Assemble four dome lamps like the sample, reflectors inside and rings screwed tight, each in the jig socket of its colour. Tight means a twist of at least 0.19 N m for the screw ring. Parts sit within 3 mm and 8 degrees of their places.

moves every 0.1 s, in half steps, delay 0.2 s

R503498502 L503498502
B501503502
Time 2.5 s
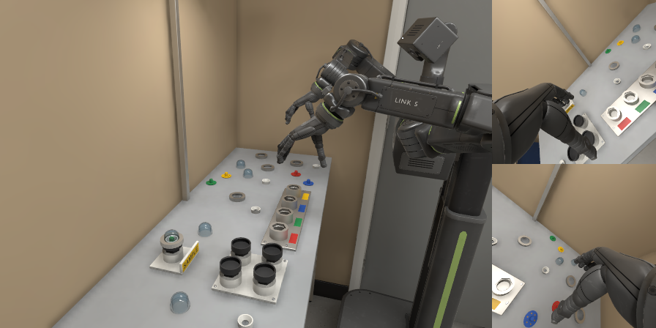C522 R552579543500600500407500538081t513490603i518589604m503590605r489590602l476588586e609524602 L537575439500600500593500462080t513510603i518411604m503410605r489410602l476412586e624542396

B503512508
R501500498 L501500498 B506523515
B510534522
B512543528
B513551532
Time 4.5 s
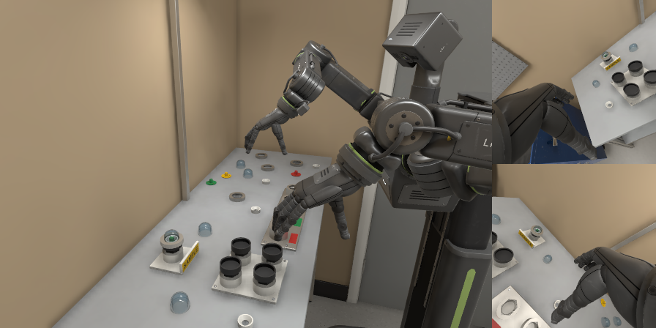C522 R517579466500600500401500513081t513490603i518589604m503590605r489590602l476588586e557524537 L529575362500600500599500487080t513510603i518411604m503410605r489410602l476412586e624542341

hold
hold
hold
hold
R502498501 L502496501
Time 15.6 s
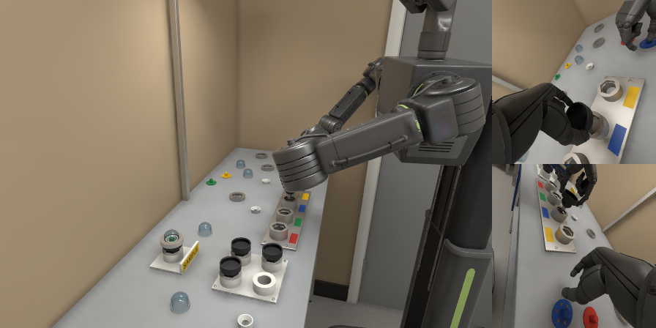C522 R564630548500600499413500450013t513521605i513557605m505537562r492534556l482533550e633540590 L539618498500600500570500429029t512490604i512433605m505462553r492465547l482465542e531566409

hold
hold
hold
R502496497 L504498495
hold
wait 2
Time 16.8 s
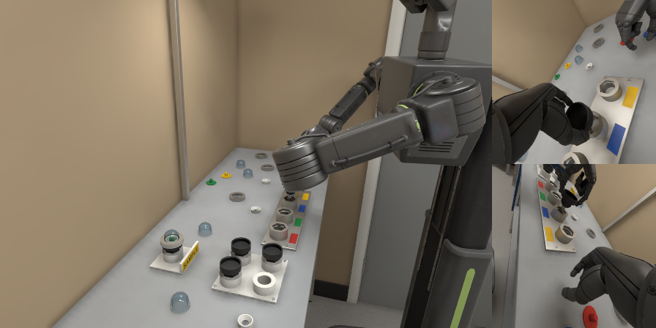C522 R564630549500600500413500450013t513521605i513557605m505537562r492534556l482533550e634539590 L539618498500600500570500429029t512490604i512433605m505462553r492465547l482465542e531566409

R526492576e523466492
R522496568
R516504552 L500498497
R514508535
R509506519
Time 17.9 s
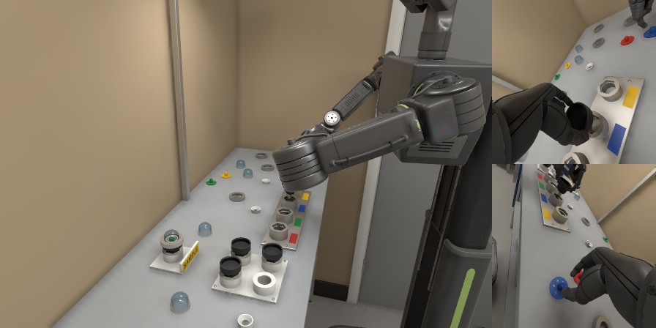C522 R570630568500600500413500450013t513521605i513557605m505537562r492534556l482533550e641534588 L539618497500600500570500429029t512490604i512433605m505462553r492464547l482465542e531566409

R501528498 L498532499
R501522498 L501530498
R501514498 L501526498
R501506498 L502518497
L502510497
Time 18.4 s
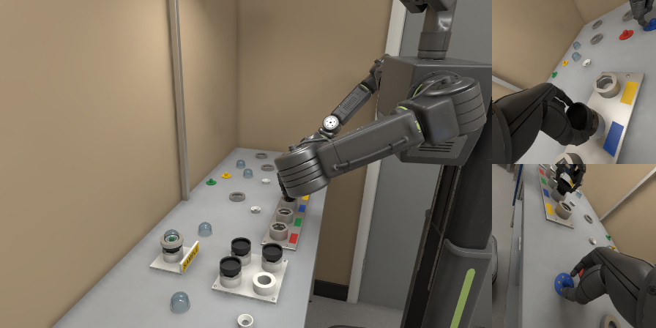C522 R571636568500600499413500450013t513521605i513557605m505537562r492534556l482533550e638536589 L539624498500600500570500429029t512490604i512433605m505462553r492464547l482465542e533569409

hold
L501502498
L501500498
hold
hold
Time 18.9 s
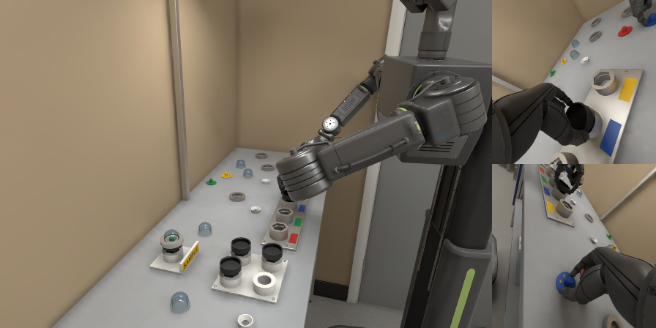C522 R571637568500600500413500450013t513521605i513557605m505537562r492534556l482533550e638537589 L539627498500600500570500429029t512490604i512434605m505462553r492464547l482465542e533571409

Rt500506500i500497501 Lt500491499i501508499
Lt501500500i500501500
Rt500506500i500496500 Lt500501500i500499500
Rt500501499i500497499 Lt500502500i500499500
Rt500505498i500493498m500500499r500500499 Lt500502500i500498500
R502496497t500502500i500498500m499500500r499500500 L501494498t500502500i500498500
Rt500502500i500498500 L501476496t500505500i500493500m500501503r500500501l500501502e492482504
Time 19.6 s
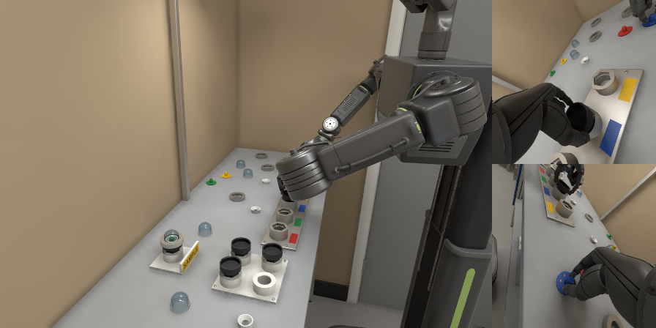C522 R571637568500600500413500450005t513527605i513553605m505536562r492534556l482533550e638537589 L539627498500600500570500429032t512492604i512432605m505462553r492464547l482465542e533571409

R501492496t501507498i501494498m500500499r500500499l501500499 L499458492t500503500i500495500m500500505r500502505l500501504
R497478488502498501500t501512495i502488495m501500497r501500497l501500498 L487446470t501502500m500500505l500501503
R492462474502496501500t501513495i502487495 L472444444m500500505r500501503l501501505
R479450447500494500500m500500497l501500498 L455454412m500500504r500500502
R468448419501490498500i502488496m500500497r500500498l501500498 L444466391m500501504r500500502e506452385
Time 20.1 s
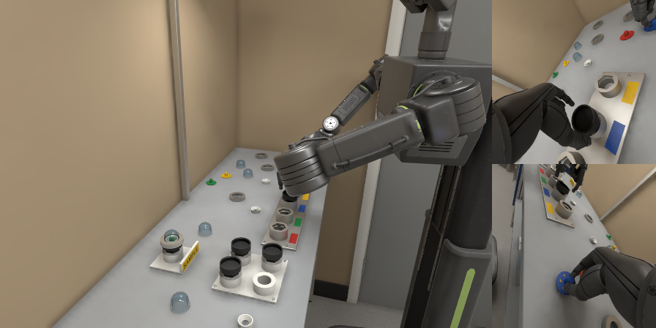C522 R570635568500600500413500450001t513530604i513550605m505536561r492534554l482533549e638536589 L538622496500600500570500429039t512496604i512426605m505463557r492466551l482466546e532567407

R454446391500488500500r500500498 L438480379i501500500e518454374
R446446375500488500500m500500497r500500498l500500498 L436488375r500500502l500500501e530454375
R440450366500488500500 L436496375e541458381
R440454363500486500500m500500498r499500498l500500498 L436500375r500500502e549458387
R439460360499486502500m500500498r499500498 L434504374r500500501
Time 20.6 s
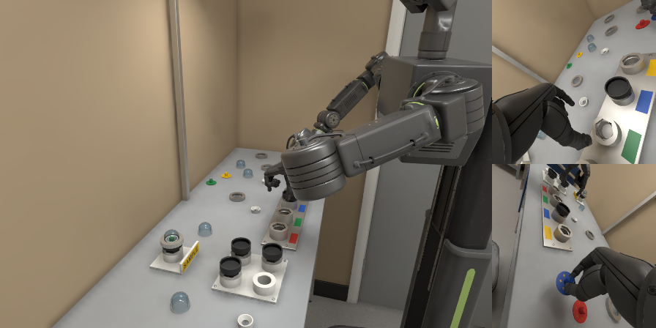C522 R563624550500600500417500444001t513530603i513550605m506537557r492534551l483533546e634535590 L526615474500600501570501429039t513496604i513426605m505464562r492466554l482467549e534557383

R439466360499486502500 L434508374
R441474364499486502500 L438512379
R445482372499488502500m500501499r500501499l500501499 L442512387
R452492387499488502500 L451512402
R460500403499490502500e389538462 L459512417
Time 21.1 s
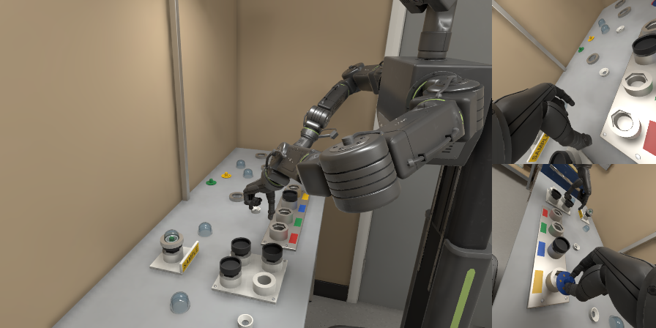C522 R549616521501600500424501435001t513530603i513550605m506537554r492533549l482533544e609546591 L512616447500600500570500429039t513496604i513426605m505464562r492466555l482467550e546549360

R470510423499492502500 L466512435
R477516443500494503500 L475512449
R487518463t502512496r500501499l500501499 L483510465
R493512480500498500500 L491506478
R497506490
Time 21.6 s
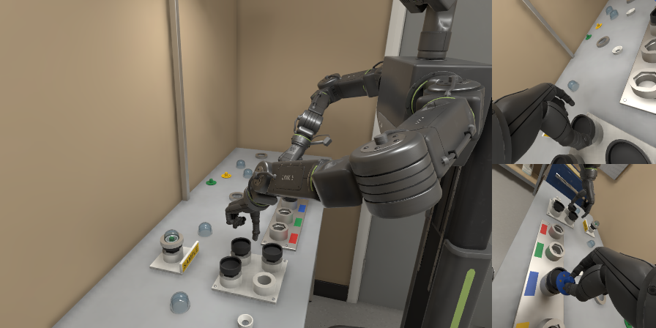C522 R540617499500600500429500430002t513530603i513550605m506538553r492534548l482534544e585556583 L502619429500600501570500429039t513496604i513426605m505464562r492466555l482467550e554546352

hold
R503500500
hold
hold
hold
hold
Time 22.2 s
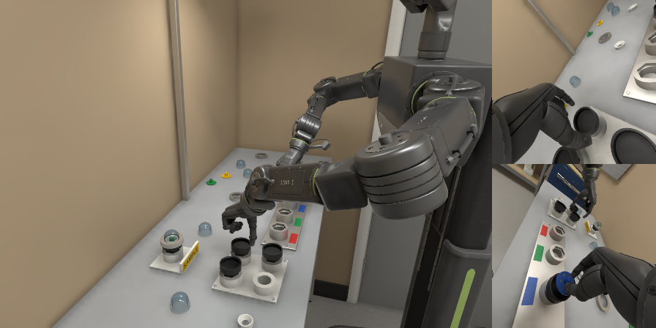C522 R539619498500600500429500429002t513530603i513550605m506538553r492535547l482535543e583557582 L501620427500600500570500429039t513496604i513426605m505464562r492466555l482467550e554546352

R503500502 L503498502
hold
R503500502
hold
L502500501
hold
R502500501
R504508501 L500510500e492500507
R506518502 L499522502e486502512
R504524501 L499530502e490510510
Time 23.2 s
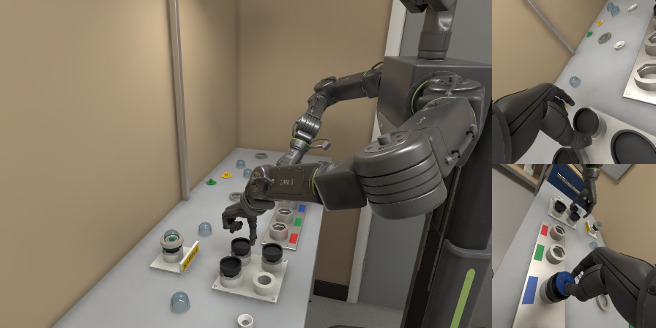C522 R539619498500600500429500429002t513530603i513550605m506538553r492535547l482535543e584557582 L501620427500600500570500429039t513496604i513426605m505464562r492466555l482467550e554546352

R503524502 L502530501e492516511
R502518501 L502522501
R503514500 L503516500
L503508500
hold
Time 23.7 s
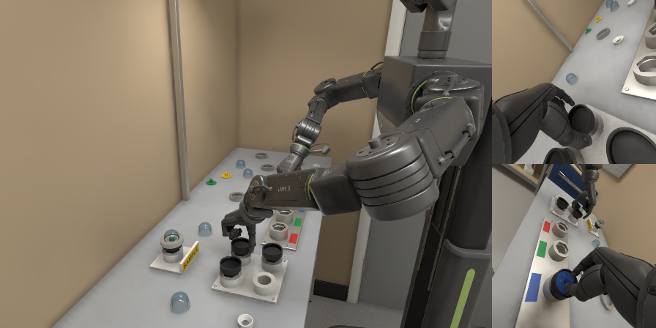C522 R539623498500600500429500429002t513530603i513550605m506538553r492535547l482535543e584559581 L500626427500600500570500429039t513496604i513426605m505464562r492466555l482467550e552548354

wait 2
Rt501509497i502490497r500501500 Lt500498500i500503500
R502498501t500503499i500497499 Lt500492500i500509500
Rt500499500i500501500r500499500 Lt500489500i500512500
Rt500499500i500501500r500499500 Lt500489500i500512500
Rt500498500i500502500 Lt499500500i500502500
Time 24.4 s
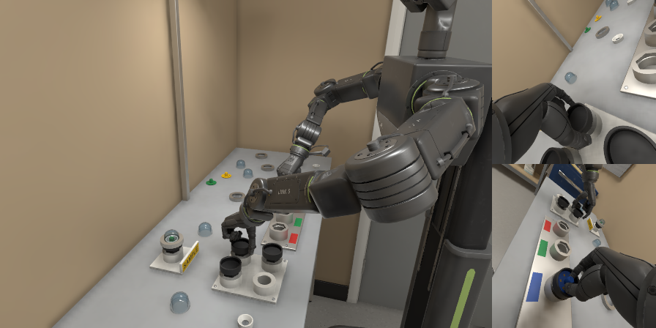C522 R540624498500600500429500429002t513530604i513550605m506538553r492536547l482535543e584559581 L501627427500600500570500429035t513494604i513429605m505464562r492466555l482467550e552549354

R503494500t500498500i500502500 L502494501t500494499i500507499m500500499r500500499l500500499
R502478501t500494500i499506500m500500501r500500501l500500501 L502480501t501488499i501513498m500500497r500500497l500500498
R498464509t500488500i500512500m500501503r500500503l501498502 L503460500t501485499i501514498l501500498
R491464536499506502500t500488500m500500504r500499503l500499504 L503436500t501483498i502516497m500500497l501500498
R481476566499510502500i500507500m500500505r500499506l500499503 L506422505t501483498m500500497r500500498l501500498
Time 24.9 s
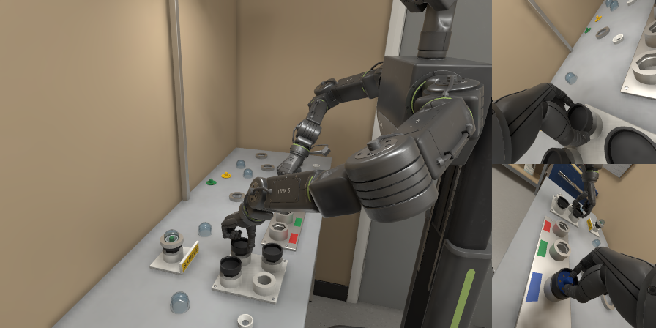C522 R540623498500600500429500429007t513526604i513554605m506538553r492535547l482535543e584559581 L500626427500600500570500429030t512491604i512434605m505464561r492466554l482467549e552548354

R470494597500514500500m500500505 L527422525r500500498
R464506615500516500500t500498501m500499504l500499504 L549436548498500499500m500500497r500500498l500500498
R461516623500518500500m500499503r500500502 L569462571e480498517
R460524625500520500500 L579490581m500500497r500500498l500500498e467510531
R461528620502518501500 L581510582
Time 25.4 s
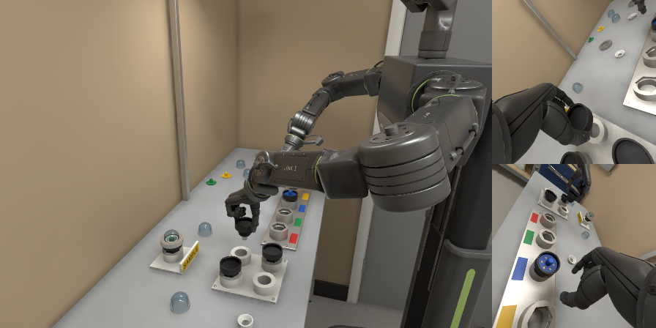C522 R534619516500600500423500436025t513514604i513565605m506537561r492533554l482533548e595550588 L505610432500600500571500429029t513490605i513434605m505464556r492466551l483467546e553543352

R463530610502516501500m500500501 L576522576
R470532595502514501500 L567526564m500499499r500499498l500499499
R476530579502514501500 L557528554
R482528561502510501500 L545526543
R485524546502508501500 L535524533
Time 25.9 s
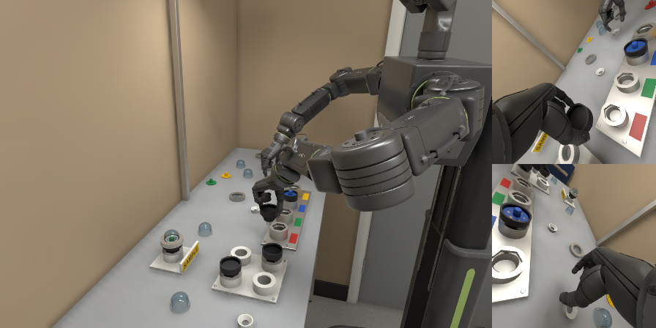C522 R526625538500600500417500445025t513513605i513565605m506537562r492533555l482532550e600548589 L520613447500600499571499429029t513490605i513434605m505463554r492466549l482467544e547548359

R490518530 L525518521
R495512516 L514510511m500499499r499499499l500499499
R500506507500502500500 L509506504
hold
hold
